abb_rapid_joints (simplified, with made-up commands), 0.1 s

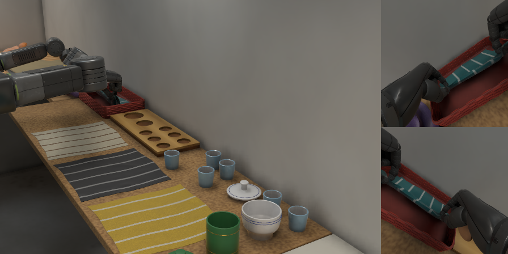R joints 102 6 -96 73 -138 73 -90, 683 35 64, 24 5 -97, 95 -20 22, 0, tips 9 40 123, 18 48 124, 6 45 63, -10 43 56, -22 42 51. L joints 82 35 -58 67 69 -52 5, 732 204 62, 17 -18 -97, -91 35 -22, 0, tips 16 -39 123, 17 -54 124, 6 -45 63, -10 -43 56, -22 -41 51. Torso joints 165. Base. Camera -380 -1375 602, 68 65 -35, 69 -72 0
T_ROB_R: MoveAbsJ [101.7,6.3,-95.6,73.0,-137.8,73.2,-90.0], v10, fine, tool0;
T_ROB_R: g_MoveTo 0.0;
T_ROB_R: Set_thumb [9.0,40.4,123.0];
T_ROB_R: Set_index [17.6,48.3,124.2];
T_ROB_R: Set_middle [6.3,44.7,62.9];
T_ROB_R: Set_ring [-10.0,43.0,55.9];
T_ROB_R: Set_little [-21.8,41.9,50.8];
T_ROB_L: MoveAbsJ [81.8,35.2,-57.8,67.3,69.5,-52.0,4.7], v10, fine, tool0;
T_ROB_L: g_MoveTo 0.0;
T_ROB_L: Set_thumb [16.0,-38.9,123.0];
T_ROB_L: Set_index [17.0,-53.6,124.4];
T_ROB_L: Set_middle [6.4,-44.8,62.7];
T_ROB_L: Set_ring [-10.0,-42.6,56.1];
T_ROB_L: Set_little [-22.1,-41.4,51.0];
Set_torso [164.6];
Set_base [0.0,0.0,0.0];

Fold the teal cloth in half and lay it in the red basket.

T_ROB_R: MoveAbsJ [100.9,6.4,-95.0,73.9,-135.5,74.1,-90.1], v100, fine, tool0;
T_ROB_R: Set_thumb [18.4,68.6,110.0];
T_ROB_R: Set_index [22.5,22.7,109.2];
T_ROB_R: Set_middle [6.3,44.8,62.9];
T_ROB_R: Set_ring [-10.1,43.2,55.7];
T_ROB_R: Set_little [-21.4,41.9,50.8];
T_ROB_L: MoveAbsJ [81.6,36.0,-58.6,68.4,69.6,-54.9,5.6], v100, fine, tool0;
T_ROB_L: Set_thumb [19.0,-65.2,110.7];
T_ROB_L: Set_index [22.2,-28.0,110.2];
T_ROB_L: Set_middle [6.7,-45.4,63.2];
T_ROB_L: Set_ring [-10.2,-43.1,56.5];
T_ROB_L: Set_little [-21.0,-41.5,51.2];
